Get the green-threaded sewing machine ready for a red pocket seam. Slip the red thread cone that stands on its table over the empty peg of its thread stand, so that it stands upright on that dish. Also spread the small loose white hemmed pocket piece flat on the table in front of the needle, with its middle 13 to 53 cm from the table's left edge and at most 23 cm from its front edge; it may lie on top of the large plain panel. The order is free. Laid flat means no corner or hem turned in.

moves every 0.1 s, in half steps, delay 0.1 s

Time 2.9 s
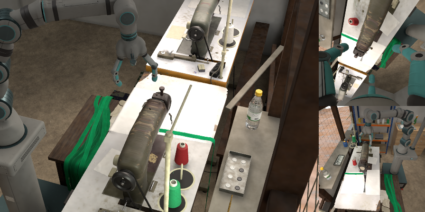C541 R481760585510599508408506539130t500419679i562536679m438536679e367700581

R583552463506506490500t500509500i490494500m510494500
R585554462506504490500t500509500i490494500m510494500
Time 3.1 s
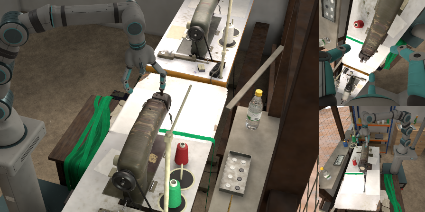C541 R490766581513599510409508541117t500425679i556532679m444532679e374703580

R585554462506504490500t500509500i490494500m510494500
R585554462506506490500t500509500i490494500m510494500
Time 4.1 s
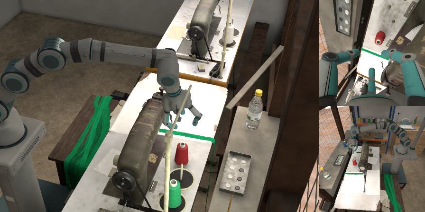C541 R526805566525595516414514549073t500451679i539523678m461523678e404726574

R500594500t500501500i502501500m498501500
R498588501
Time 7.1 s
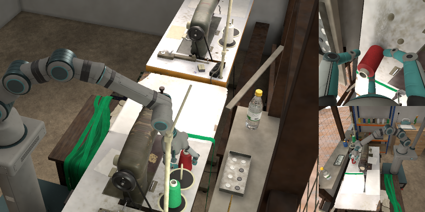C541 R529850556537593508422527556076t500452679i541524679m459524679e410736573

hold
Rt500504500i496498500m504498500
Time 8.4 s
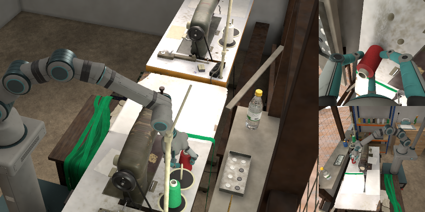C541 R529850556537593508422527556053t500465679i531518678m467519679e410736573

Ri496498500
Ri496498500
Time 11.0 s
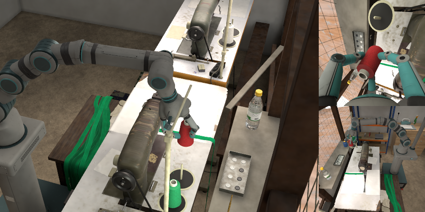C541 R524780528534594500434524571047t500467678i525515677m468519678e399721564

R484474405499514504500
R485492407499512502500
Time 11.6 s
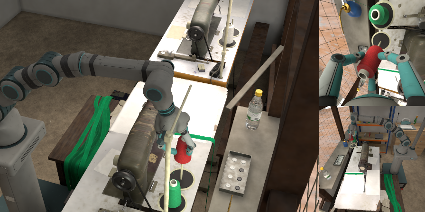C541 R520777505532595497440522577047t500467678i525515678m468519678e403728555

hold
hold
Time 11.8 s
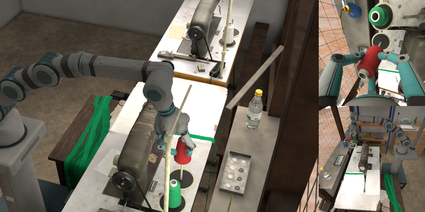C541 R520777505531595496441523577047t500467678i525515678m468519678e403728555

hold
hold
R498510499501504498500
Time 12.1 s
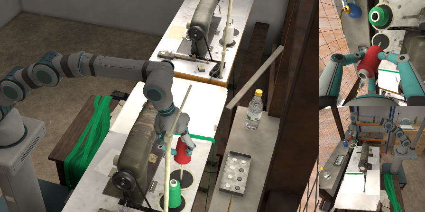C541 R520777505531595496441523577047t500467678i525515678m468519678e403727555

R495522497503510495500
R495528497503508497500
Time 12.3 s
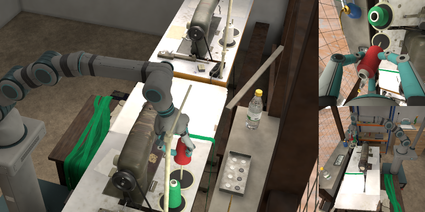C541 R519780505533594496444523580047t500467678i525515678m468519678e401725556

R498528499
R498534499
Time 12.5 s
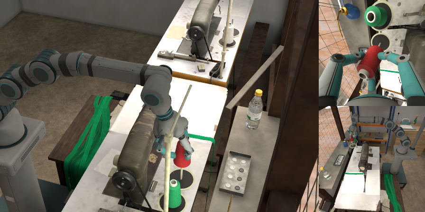C541 R519783505533594497445522581047t500467678i525515678m468519678e401725556

R500540500499500498500
R500544500
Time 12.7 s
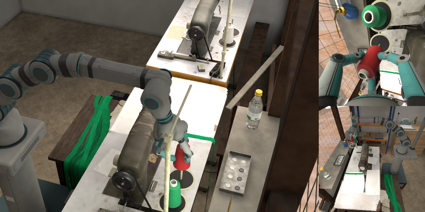C541 R519788505534594497445523581047t500467678i525515678m468519678e400725556

R500544500
R500544500
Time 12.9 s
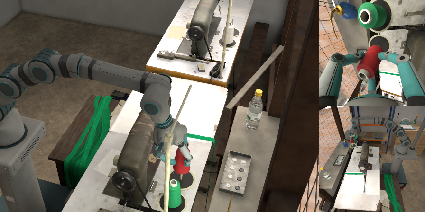C541 R519793505534594497445523580047t500467678i525515678m468519678e400725556

R500540500
R498532501
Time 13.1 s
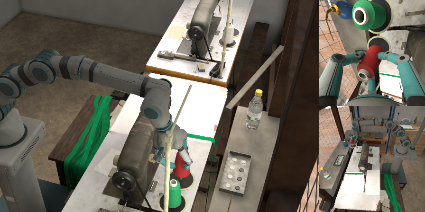C541 R519797505534594497445523580047t500467678i525515678m468519678e400725556

R498528501
R500524500
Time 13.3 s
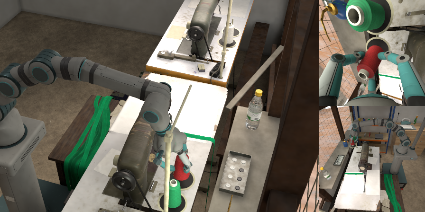C541 R519801505534594496445523580047t500467678i525515678m468519678e400725556

R500522500
R500512500
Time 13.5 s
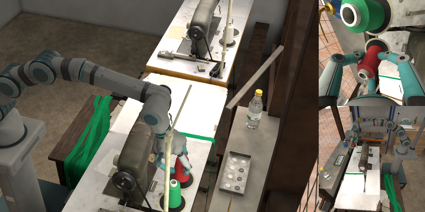C541 R519803505534594496445523580047t500467678i525515678m468519678e400726556

Rt500512495i489495496
hold
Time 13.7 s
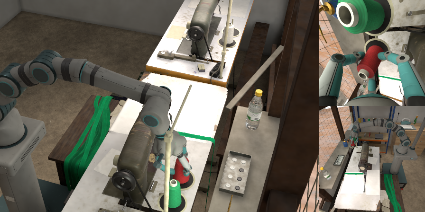C541 R519804505534594496445523580047t500467678i525515678m468519678e400726556

hold
R500502500t500506498i495497498m507495497
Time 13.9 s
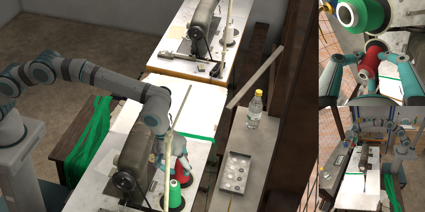C541 R519804505534594496445523580047t500467678i525516678m468519678e400726556

Rt500499500i500499500m500499500
Rt500497500i502501500m498501500
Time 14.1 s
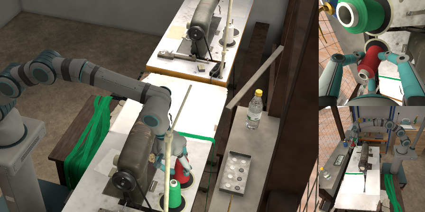C541 R519804505534594496445523580048t500467678i526516678m467520678e400726556

Rt500496500i504502500m497502500
Rt500489500i513507500m491505500
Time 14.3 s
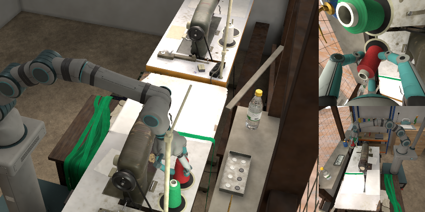C541 R519804505534594496445523580052t500464678i527517678m465521678e400726556

Rt500488500i515508500m488506500
Ri511506500m493504500
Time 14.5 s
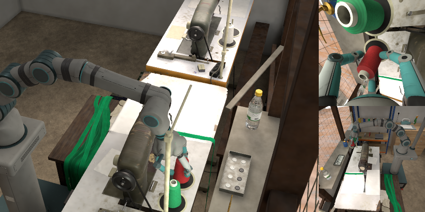C541 R519804505534594496445523580069t500456678i536521678m459524679e401726556

Rt500496500m499500500
Rm503498500
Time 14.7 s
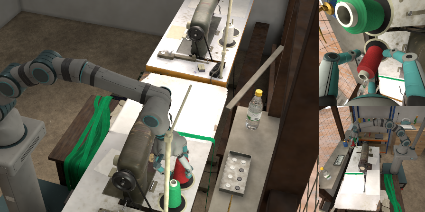C541 R519804505534594496445523580077t500453678i541524678m456525679e401726556

hold
hold
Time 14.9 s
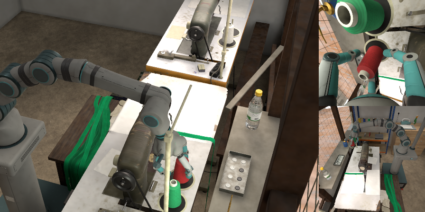C541 R519804505534594496445523580076t500452678i541524678m458524679e401726556

R498474501
R496450501i500500501
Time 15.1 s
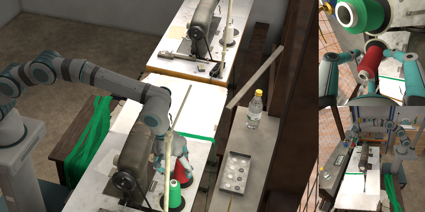C541 R519802505534594497445523580075t500452678i541524678m459524679e400725556

R496430499
R494428502t500505500i496497500m505497500
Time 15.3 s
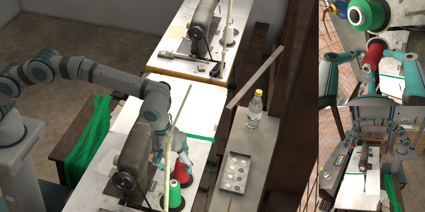C541 R519795505534594496445523580076t500452678i541524679m459524679e399724556

R491422505501502502500t500511500i490494500m510494500
R483432513502504501500i490494500m510494500
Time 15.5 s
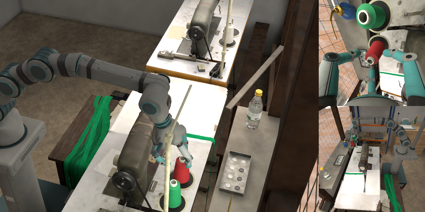C541 R518786505534594496446523581066t500457678i538522679m463521679e398723557

R463458533504506501500t500511500i490494500m510494500
R444486553504510501500t500501500i497498499m503499499
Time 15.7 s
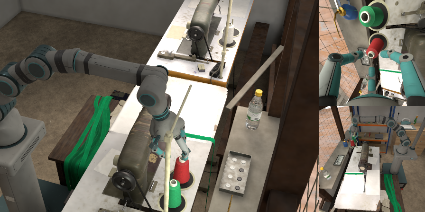C541 R514781509534594497448522582052t500464678i531518679m469518679e394718558

R432500564507514502500t500500501i499499500m501500500
R426502570509514502500t500501500i498499499m502499499
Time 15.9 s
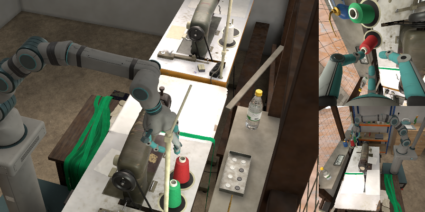C541 R507781516533594497452520586050t500464679i530517678m470517678e386712563

R422506573509514502500t500507498i492495497m508495497
R423506575509516502500t500505500i497498501m503498501
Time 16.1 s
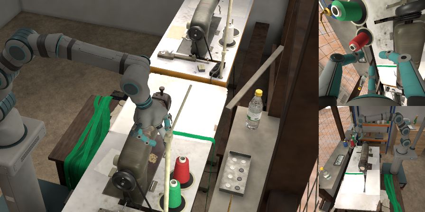C541 R498782524533594498457517589045t500467678i528516678m473516677e376706567

R422504573507516502500t500503499i496498499m503498499
R424504572507516504500t500498501i502501502m497502502
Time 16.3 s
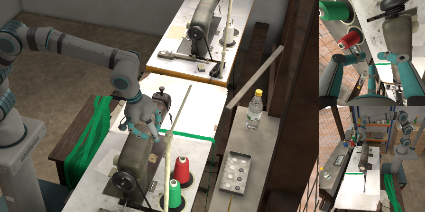C541 R489782532533594498463515592040t500470678i525515678m475515678e367702570

R424506572509514504500t500500501m499501501
R422506573509514504500
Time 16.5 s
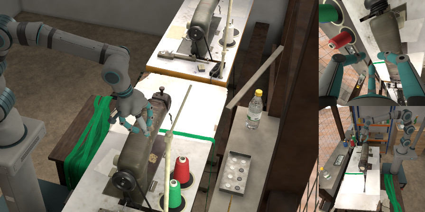C541 R481783540533595500468511594042t500468678i526515679m474515678e357699573

R422504573509516502500
R424506572509516502500
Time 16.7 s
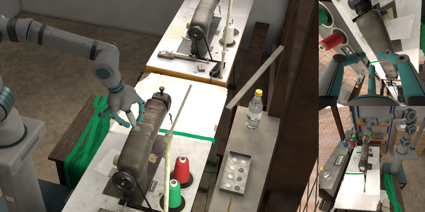C541 R472783548533595500474509596042t500469679i527515679m473516679e348697575

R424508572509514504500
R425510574509516504500
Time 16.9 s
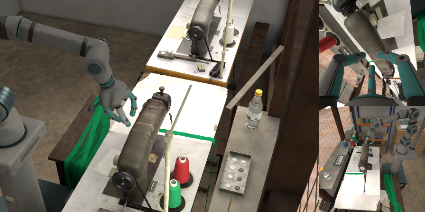C541 R464784556532595501480506598042t500469679i527515679m473516679e338697576

R429522573511518503500
R435536572511518503500e440498493
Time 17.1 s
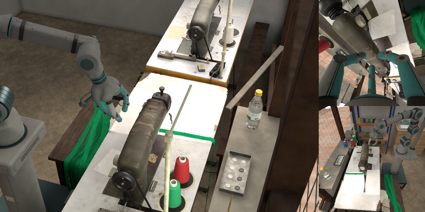C541 R456787564532595502487502599042t500469679i527515679m473516679e329697576

R447558564511518503500
R463576554511520503500
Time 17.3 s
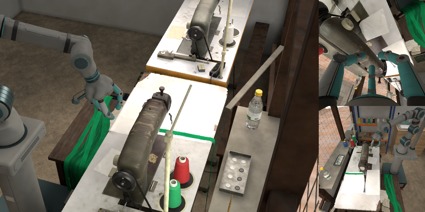C541 R449793572532595503494498600042t500469679i527515679m473516679e324697575

R482592540511520503500
R497600528511518503500
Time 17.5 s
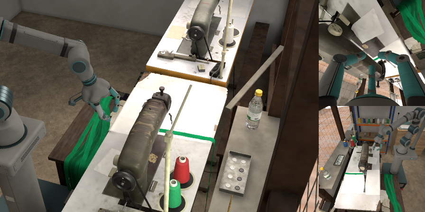C541 R447803577531595505502494600042t500469679i527515679m473516679e325697575

R507604519511516501500
R514604513509516502500
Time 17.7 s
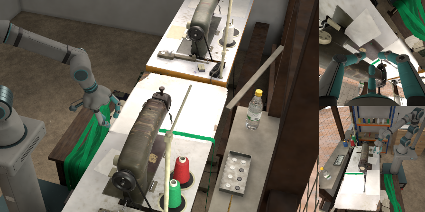C541 R448815579530595506509491599042t500469679i527515679m473516679e332697576

R517604510509516502500
R519604507508514500500
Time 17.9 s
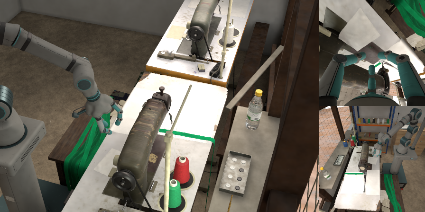C541 R449826580529595507515488598042t500469679i527515679m473516679e341698577

R516600506506512500500
R512592505504508499500
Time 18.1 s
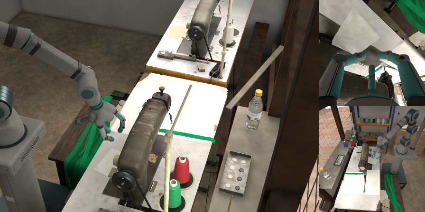C541 R451838581529595508520486597042t500469679i527515679m474516679e350700579

R507574502501504498500
R504554499501502498500
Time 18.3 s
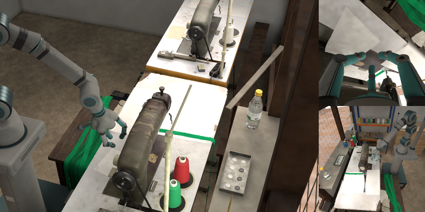C541 R452846581529595508522485596042t500469679i527515679m474516679e357702580

R502530499
hold
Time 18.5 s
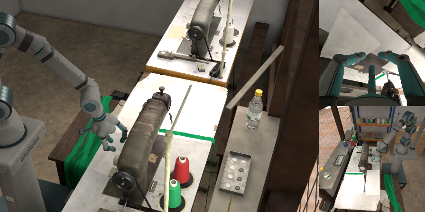C541 R452850581530595508522484596042t500469679i527515679m474516679e360703580

hold
hold
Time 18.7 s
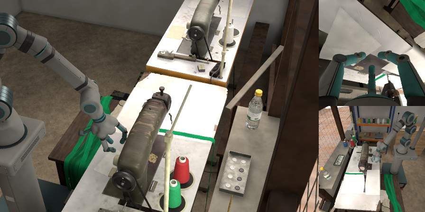C541 R452850581530595508522484596042t500469679i527515679m474516679e360703580

hold
R501516502
R501530502
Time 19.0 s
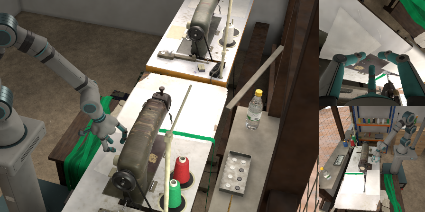C541 R452851581530595508522484596042t500469679i527515679m474516679e361703581

R499532502
R501526502
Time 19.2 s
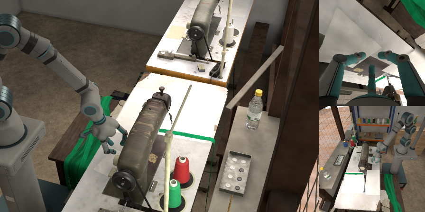C541 R452855582530595508522484596042t500469679i527515679m474516679e364705581

R498520501
R500516500500500500500
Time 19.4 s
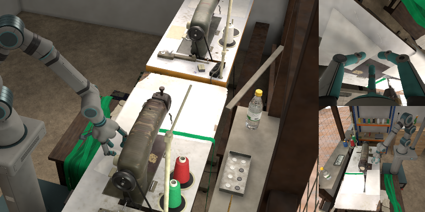C541 R452858582530595508522484596042t500469679i527515679m474516679e366706582

R500516500
R500516500
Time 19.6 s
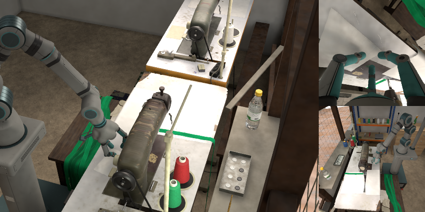C541 R452859582530595508522485596042t500469679i527515679m474516679e367706582

R500510500
hold
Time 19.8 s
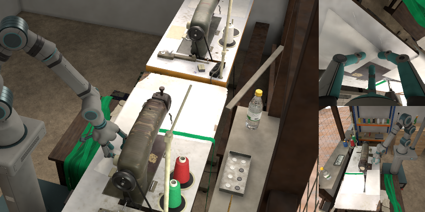C541 R452860582530595508522485596041t500470679i527515679m474516679e368707582

Rt500499500
hold
Rt500504500i495497500m504497500
R498504499
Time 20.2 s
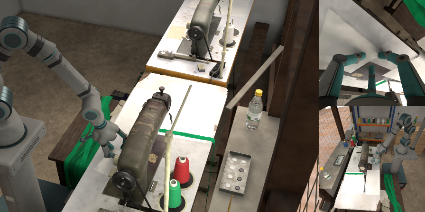C541 R452860582530595508522485596040t500471679i526515679m474515679e368707582

Rt500504500m504497500
R496504501t500504500i495497500m505497500
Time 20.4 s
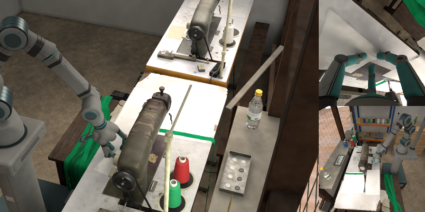C541 R452861582530595508522485596032t500474678i522513679m477513679e368707582

R496506501t500504500i495497500m505498500
Rt500504501m505498500
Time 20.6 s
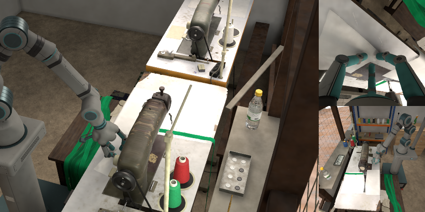C541 R452861582530595508522485596026t500477678i519511679m480511679e368707582

R496506499t500503501i496497500m505497500
R496506499t500504501i496497500m505497500
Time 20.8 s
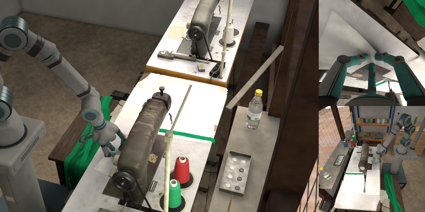C541 R451861581530595508522485596020t500480678i517510679m482510679e368707582

Rt500504501i496497500m505497500
R494506502t500504501i496497500m505497500
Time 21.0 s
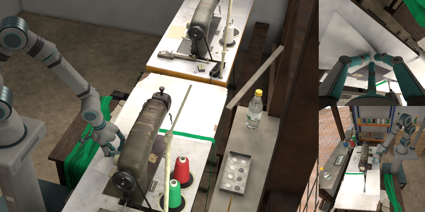C541 R451861581530595508522485596014t500483679i514508679m485509679e368707582

R494508502t500504501i496497500m505497500
R494508500t500505500i495497500m505497499
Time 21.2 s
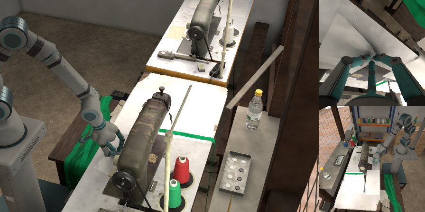C541 R451861581530595508522485596008t500486679i512507679m488507680e368707582

Rt500504500i496497500m506497499
R494506502t500504501i496497500m505497500
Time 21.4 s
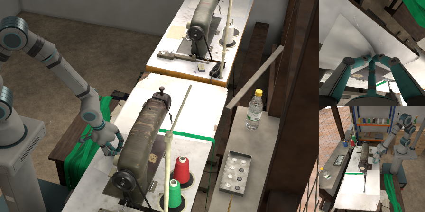C541 R451861581530595508522485596003t500489679i510506679m490506680e368707582

R494508500t500505500i499499499m506497499
Rt500501499m507496498
